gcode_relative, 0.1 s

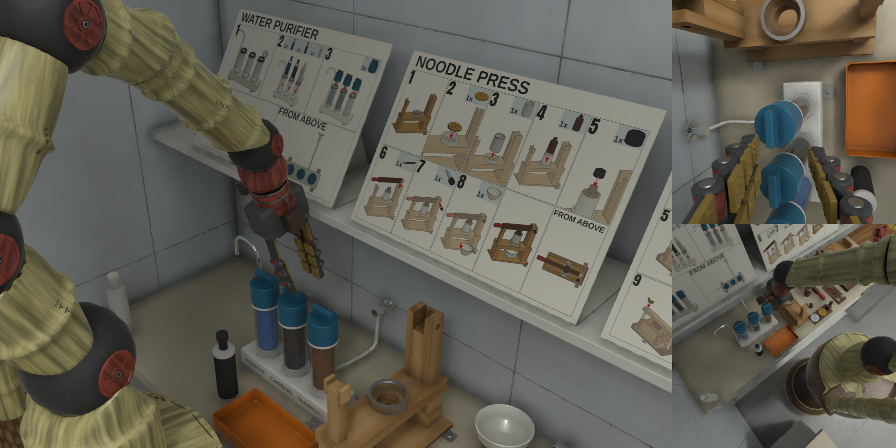R 458 167 330, 29 3 -96, -95 -11 -29, 41. Camera -119 -680 992, 54 69 -48, 79 -61 -1

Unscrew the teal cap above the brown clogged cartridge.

G91 G1 X5.5 Y0.7 Z-9.5 A0.0 B0.0 C0.0 S32.0
